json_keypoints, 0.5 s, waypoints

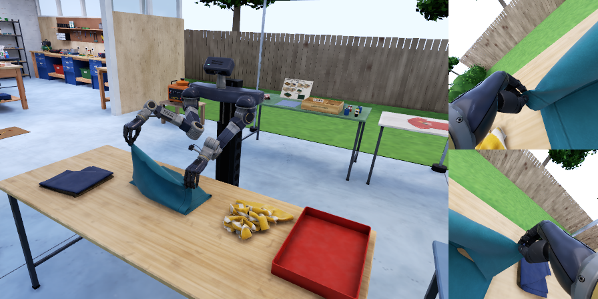R 633 -201 1057, 28 0 -96, 96 -1 28, 0, tips 17 48 121, 21 60 127, 3 54 125, -12 48 122, -27 50 109. L 667 219 935, 27 0 -96, -96 1 -27, 0, tips 19 -49 121, 22 -62 127, 3 -50 123, -12 -49 122, -28 -51 109. Base. Camera 1662 965 1627, -81 -46 -37, -51 86 4
{"right": {"points": [599.8, -201.3, 1171.8, 623.5, -201.3, 1053.8, 642.7, -201.5, 1059.3], "thumb": [16.7, 48.0, 121.1], "index": [21.3, 59.7, 127.1], "middle": [2.8, 54.2, 125.0], "ring": [-12.2, 47.9, 122.0], "little": [-27.3, 50.0, 109.1]}, "left": {"points": [635.0, 218.5, 1050.6, 657.5, 218.6, 932.3, 676.8, 218.4, 937.6], "thumb": [18.5, -49.2, 120.5], "index": [22.1, -62.0, 127.3], "middle": [3.2, -50.4, 122.7], "ring": [-12.1, -49.3, 121.7], "little": [-28.0, -51.0, 109.0]}, "base": [0.0, 0.0, 0.000]}

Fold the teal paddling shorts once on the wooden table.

{"right": {"points": [545.9, -200.5, 1133.7, 575.6, -200.5, 1017.0, 594.5, -200.7, 1023.5], "thumb": [21.6, 80.4, 99.9], "index": [19.2, 29.3, 112.7], "middle": [4.4, 43.3, 118.8], "ring": [-12.2, 47.8, 122.0], "little": [-27.2, 50.0, 109.1]}, "left": {"points": [604.4, 219.7, 1032.8, 634.8, 219.5, 916.2, 653.6, 219.4, 922.9], "thumb": [21.4, -80.1, 99.5], "index": [19.0, -29.0, 112.2], "middle": [4.4, -45.1, 119.1], "ring": [-12.1, -49.7, 121.7], "little": [-27.9, -51.0, 109.0]}, "base": [-0.2, 0.0, 0.000]}
